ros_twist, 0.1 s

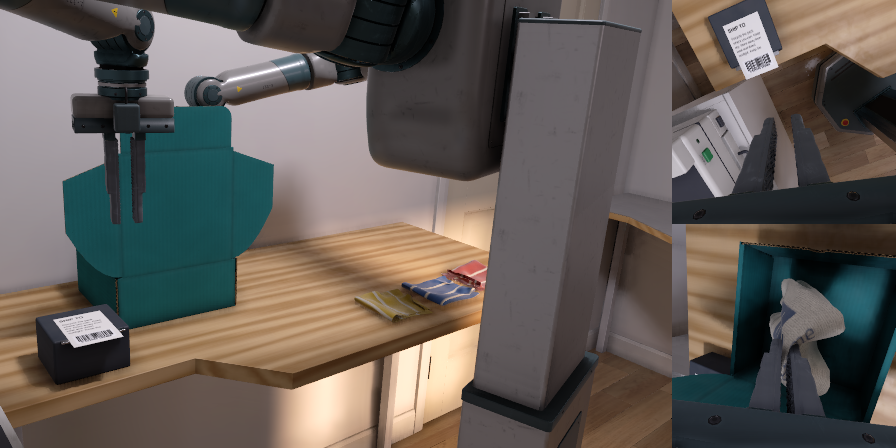R 664 21 188, 12 38 -92, -27 -88 -40, 6. L 398 302 291, 0 0 -100, -50 -87 0, 18. Base. Camera -346 867 547, 54 -80 -27, -82 -57 6

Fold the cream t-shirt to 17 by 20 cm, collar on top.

right_twist: {linear: {x: -0.022, y: -0.073, z: -0.095}, angular: {x: -0.15, y: 0.06, z: 0.00}}
right_gripper: {position: 0.004}
left_twist: {linear: {x: 0.000, y: 0.000, z: 0.000}, angular: {x: 0.00, y: 0.00, z: 0.00}}
left_gripper: {position: 0.018}
cmd_vel: {linear: {x: 0.000, y: 0.000}, angular: {z: 0.00}}
